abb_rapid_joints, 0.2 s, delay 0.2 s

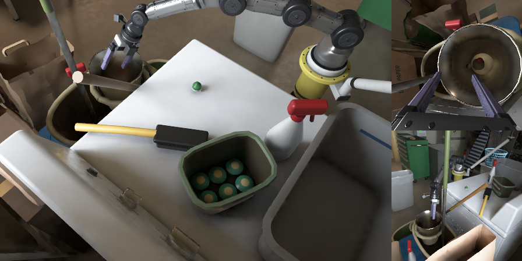R joints 12 72 6 37 14 38 -136, 743 -124 791, 50 5 -86, -78 -41 -47, 72. Camera 591 666 1637, -11 -49 -86, -99 13 5
MoveAbsJ [12.3,71.6,5.7,37.1,14.4,37.6,-136.5], vmax, fine, tool0;
g_MoveTo 72.4;

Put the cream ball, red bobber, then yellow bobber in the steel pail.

MoveAbsJ [12.1,66.3,3.8,38.3,12.7,43.6,-134.1], vmax, fine, tool0;
g_MoveTo 80.0;
